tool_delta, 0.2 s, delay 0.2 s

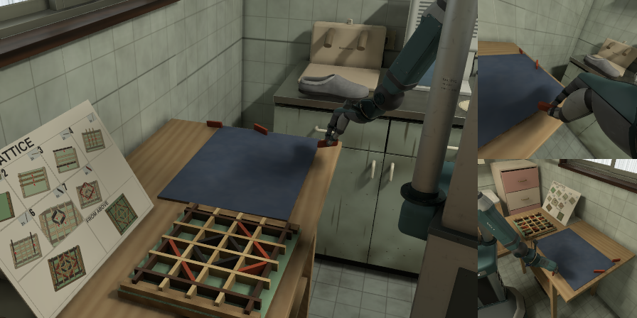R 269 591 1295, -42 91 0, -14 -7 99, 0, tips 15 38 124, 16 56 126, 6 44 67. Base. Camera 662, 1 45 89, 100 -1 0

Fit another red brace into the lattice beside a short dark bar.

R485569478494504513500t501510497i502490497m500500497 B500500500
